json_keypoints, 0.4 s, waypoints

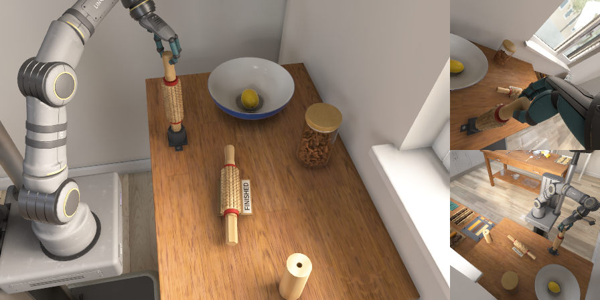R 361 310 319, 0 1 -100, 68 -73 -1, 21, tips 12 23 104, 20 56 105, 5 57 105. Base. Camera 352 -532 924, 12 64 -76, 98 -18 1
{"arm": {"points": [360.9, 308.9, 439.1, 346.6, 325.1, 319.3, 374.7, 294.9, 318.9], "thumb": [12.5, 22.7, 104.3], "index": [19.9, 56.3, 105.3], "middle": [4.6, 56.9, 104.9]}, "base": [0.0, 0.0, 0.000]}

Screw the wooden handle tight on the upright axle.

{"arm": {"points": [359.7, 308.4, 439.0, 351.6, 319.2, 319.0, 367.8, 298.3, 319.0], "thumb": [14.9, 41.5, 98.1], "index": [18.3, 47.7, 102.2], "middle": [4.5, 47.2, 101.4]}, "base": [-0.1, 0.1, 0.000]}
